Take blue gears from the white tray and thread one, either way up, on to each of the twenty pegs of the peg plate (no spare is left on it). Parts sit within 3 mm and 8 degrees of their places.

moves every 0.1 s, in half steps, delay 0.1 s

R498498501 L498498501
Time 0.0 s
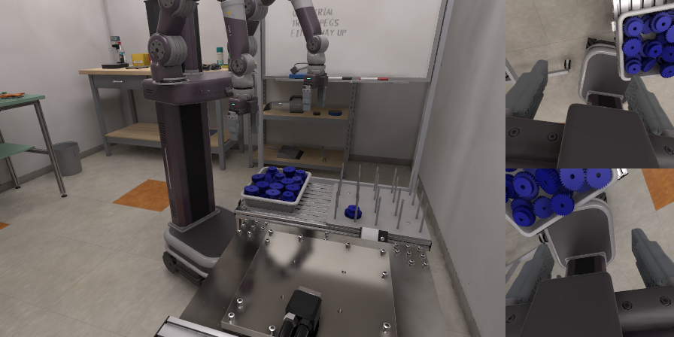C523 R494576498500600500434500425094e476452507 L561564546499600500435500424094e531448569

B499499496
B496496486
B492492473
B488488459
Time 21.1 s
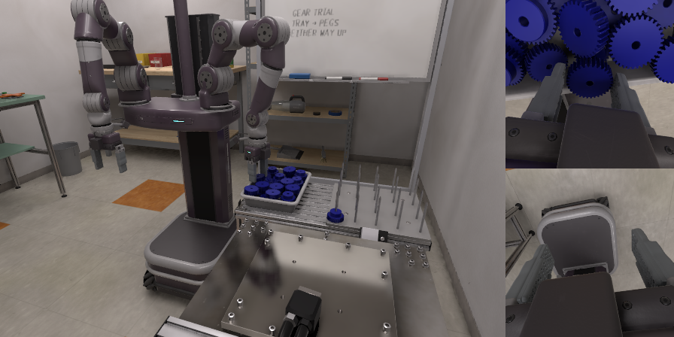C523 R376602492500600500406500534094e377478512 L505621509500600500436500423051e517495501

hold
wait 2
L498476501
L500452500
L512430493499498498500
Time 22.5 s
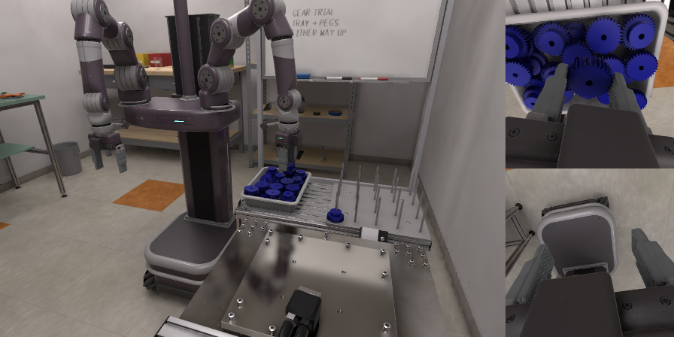C523 R376602492500600500406500534094e377478512 L533604493500600500442500418051e514480505

L592484450499494498500
L594486451499494498500
L594486451500494500500
L591490454502492506500
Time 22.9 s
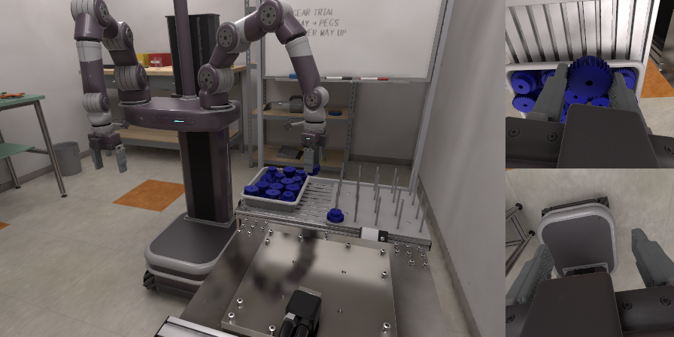C523 R376602492500600500406500534094e377478512 L552601483499600501446500416051e520484502

L586494457506492513500
L570498465504496514500
L551500476502498510500
L526500489502498506500
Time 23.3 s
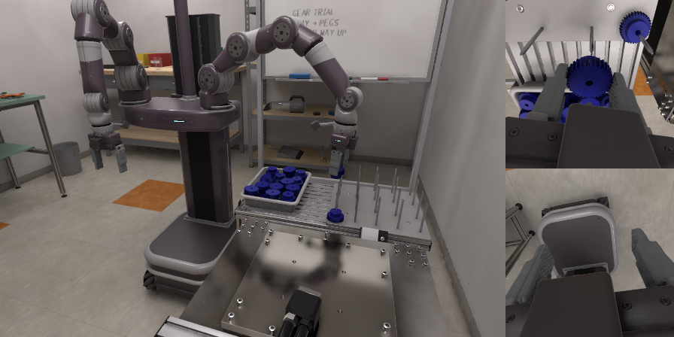C523 R376602492500600500406500534094e377478512 L569601474490599504449498414051e529495498

L507498497
hold
hold
hold
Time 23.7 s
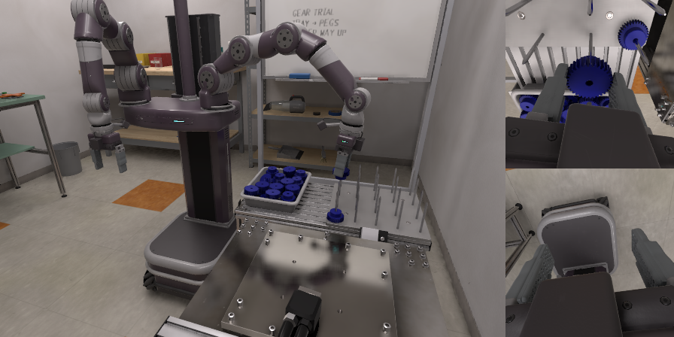C523 R376602492500600500406500534094e377478512 L571601473489599505450499413051e531500497

hold
L496508502
L494518502
L496526502502500499500
L498530501
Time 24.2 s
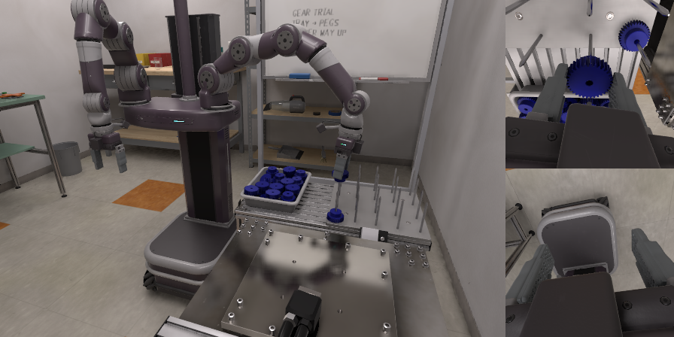C523 R376602492500600500406500534094e377478512 L571604473489599505450499413051e531502496

L499544503500500500500
L501560502
L501576502
L501582502
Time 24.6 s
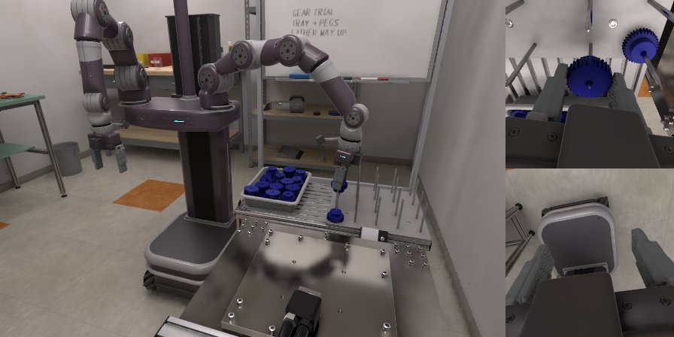C523 R376602492500600500406500534094e377478512 L571614473488599506450499413051e533508495

L499568503
L499546503499500498510
L501522502499500498509
hold
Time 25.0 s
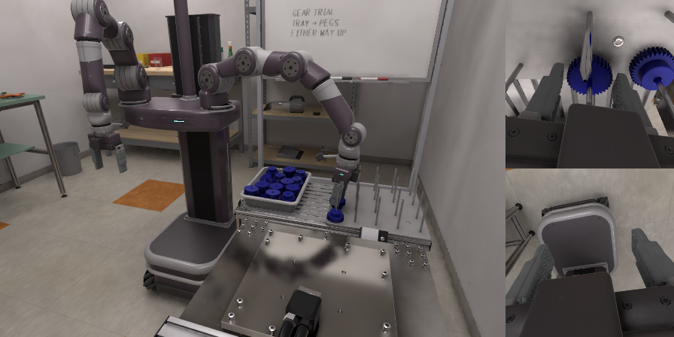C523 R376602492500600500406500534094e377478512 L571627474488599506450499413060e535519494

L498498501
hold
hold
hold
L500470500
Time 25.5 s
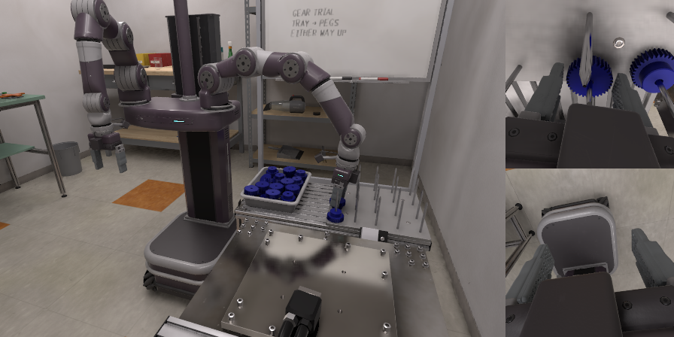C523 R376602492500600500406500534094e377478512 L571628474489599506450499413060e535520494

L498440501
L496412502
L486400504500498500500
L458414509499490498500
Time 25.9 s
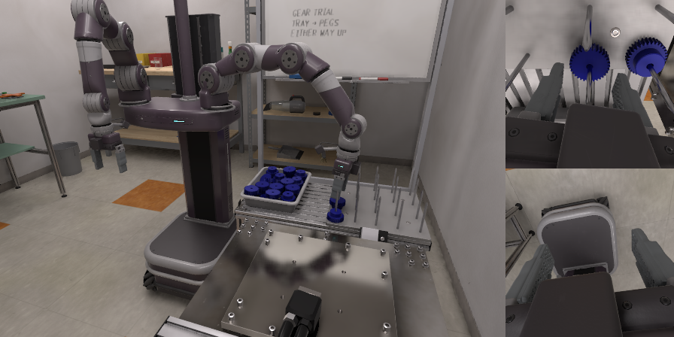C523 R376602492500600500406500534094e377478512 L571618474489599505450499413060e534511495

L426440515499480498500
L403468518501472497500
L393486520501470497500
L387496520500468496500
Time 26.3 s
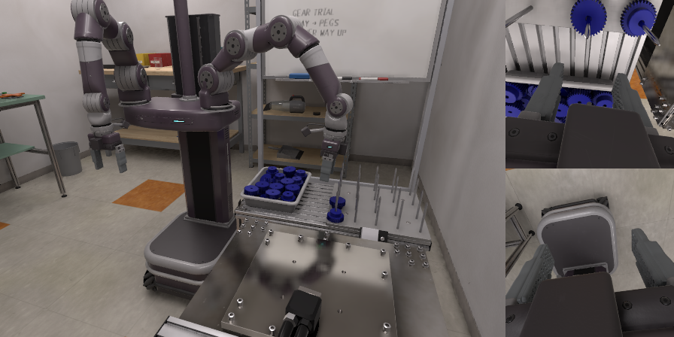C523 R376602492500600500406500534094e377478512 L558605476491600504461500408060e525493497

L387498520498468496500
L387498520498468496500
L388498522498470496503
L388498522498470496500
